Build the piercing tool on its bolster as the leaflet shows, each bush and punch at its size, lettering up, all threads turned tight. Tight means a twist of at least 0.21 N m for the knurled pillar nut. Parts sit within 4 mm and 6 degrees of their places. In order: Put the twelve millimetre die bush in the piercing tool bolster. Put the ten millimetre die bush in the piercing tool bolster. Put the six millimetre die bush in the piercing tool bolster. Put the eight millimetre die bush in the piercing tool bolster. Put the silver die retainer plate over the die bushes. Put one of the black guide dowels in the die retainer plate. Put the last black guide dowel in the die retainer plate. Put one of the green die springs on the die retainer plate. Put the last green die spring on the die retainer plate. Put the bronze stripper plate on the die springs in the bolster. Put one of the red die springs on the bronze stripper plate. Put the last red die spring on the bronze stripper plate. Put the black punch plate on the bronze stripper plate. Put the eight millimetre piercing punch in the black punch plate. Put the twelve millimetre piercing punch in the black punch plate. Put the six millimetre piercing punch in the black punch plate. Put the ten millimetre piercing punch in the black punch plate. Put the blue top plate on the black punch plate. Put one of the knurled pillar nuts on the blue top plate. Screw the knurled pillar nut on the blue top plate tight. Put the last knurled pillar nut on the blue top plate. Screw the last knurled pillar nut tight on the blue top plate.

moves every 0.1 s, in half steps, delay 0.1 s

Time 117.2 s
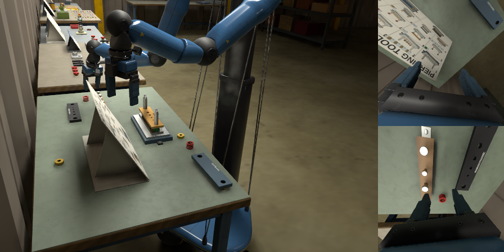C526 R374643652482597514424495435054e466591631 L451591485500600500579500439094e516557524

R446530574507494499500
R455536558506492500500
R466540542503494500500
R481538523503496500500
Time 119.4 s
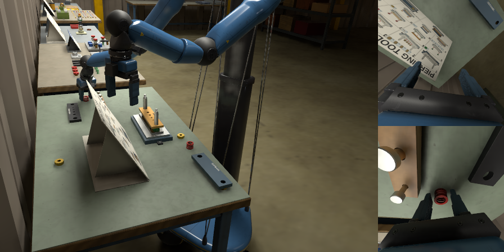C526 R361666669482597518429500430045e443579640 L451591485500600500579500439094e516557524

R500498500500500500461
hold
hold
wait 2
R500492500
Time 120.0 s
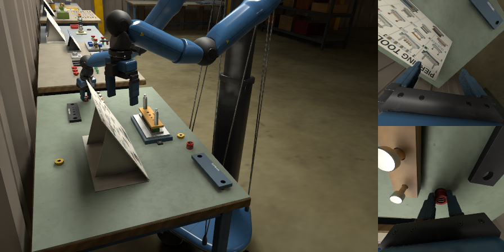C526 R361666669482597518429500430030e443579640 L451591485500600500579500439094e516557524

R500478497499500499500
R508464488497502494500
R519450477498502491500
R536444462498502489500
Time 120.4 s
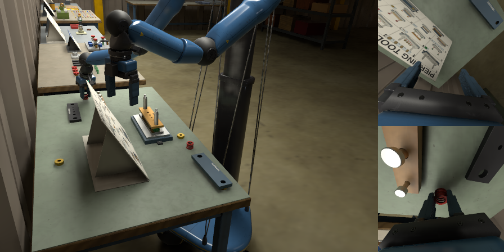C526 R361662668484597518428501430030e444580640 L451591485500600500579500439094e516557524

R550442448499504487500
R562444440499504487500
R569448439498504489500
R572454439499504490500
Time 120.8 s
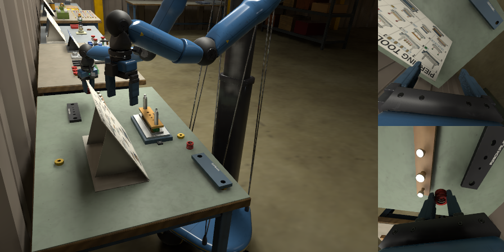C526 R371649657492598517427506432029e455586634 L451591485500600500579500439094e516557524

R575458439500502492500
R578462440500502494500
R579464441502504496500
R580466442503504497500
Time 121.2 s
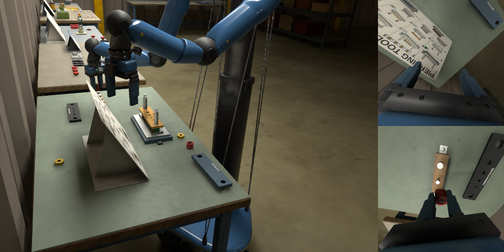C526 R387640644497599517426509433029e468592629 L451591485500600500579500439094e516557524

R582470441503502500500
R583472443503502503500
R583474445503502503500
R586478448501502504500
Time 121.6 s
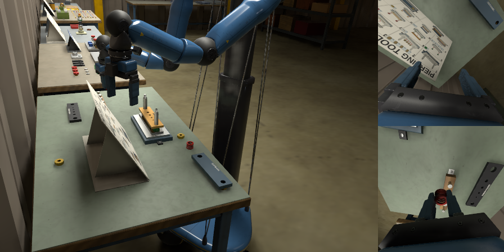C526 R405632631497598519425510435029e484595627 L451591484500600500579500439094e516557524

R587480450501502507500
R588482451502502509500
R590486453501502510500
R590490456498500513500
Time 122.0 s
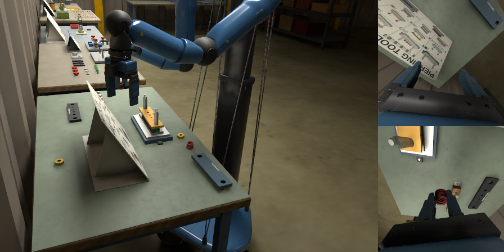C526 R424628620492597521423507436029e502595630 L451591485500600500579500439094e516557524

R587494461497500511500
R579498471497502508500
R569504480
R556508487
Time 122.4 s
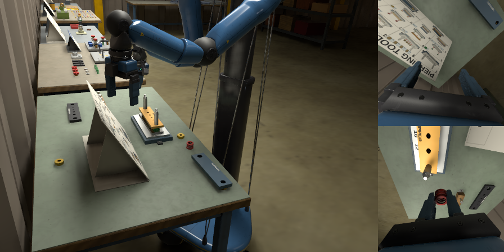C526 R443626611483596520423500437029e516592643 L451591484500600500579500439094e516557524

R541508492
R526506495
R513504499
hold
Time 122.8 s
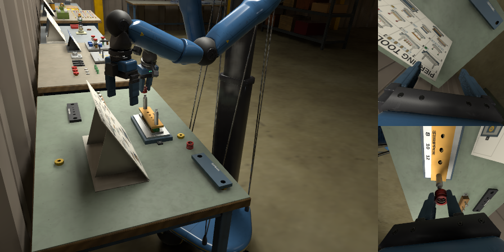C526 R453627610483597520422500437029e519589651 L451591485500600500579500439094e516557524

hold
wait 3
R499500499
hold
hold
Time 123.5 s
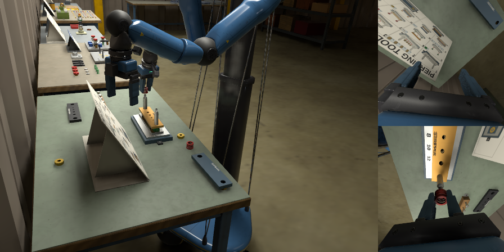C526 R453628609484597520422500437029e519589651 L451591485500600500579500439094e516557524

hold
R501504499
R503510497500498500500
R503510497
R501508499
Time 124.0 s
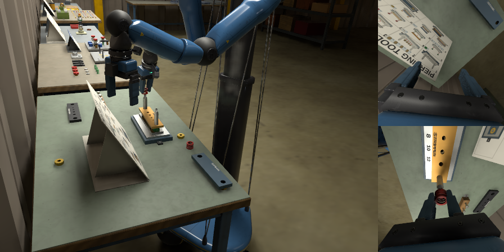C526 R453629609483597520423500436029e519589652 L451591485500600500579500439094e516557524

R500508500
R500510500
R501520501
R501530501
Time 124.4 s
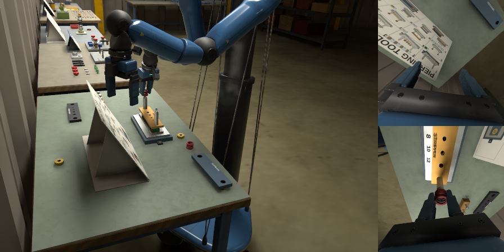C526 R453631609484597520423500436029e519589652 L451591485500600500579500439094e516557524

R500536500
R500536500
R500536500
R500534500
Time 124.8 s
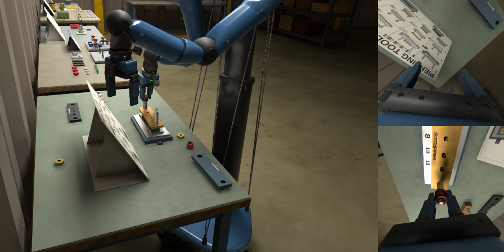C526 R453639609484597520423500436029e520588653 L451591485500600500579500439094e516557524

R499534501
R500532500
R500524500
R499514501
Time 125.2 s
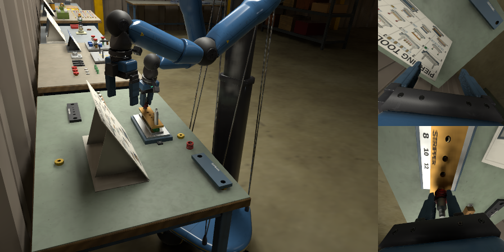C526 R453646609484597520423500436029e520588653 L451591484500600500579500439094e516557524

R499508501
R500506500
hold
hold
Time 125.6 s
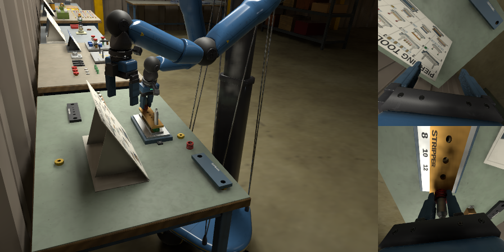C526 R453648609483597520423500436029e520588653 L451591484500600500579500439094e516557524

R499504501500500500511
hold
hold
R500504500499500499500
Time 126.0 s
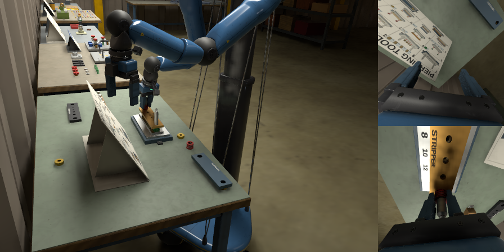C526 R453649609483596520423500436034e520588653 L451591484500600500579500439094e516557524

R500500500
hold
R501494501
R501480501
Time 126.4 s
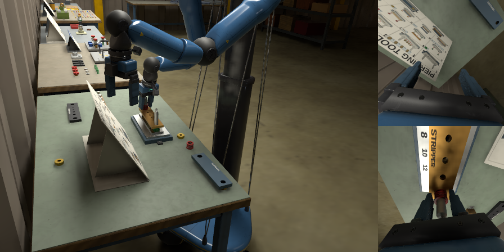C526 R453649609484597520423500436040e520588653 L451591485500600500579500439094e516557524

R501466499
R505466493
R512474484
R536482462494500497500
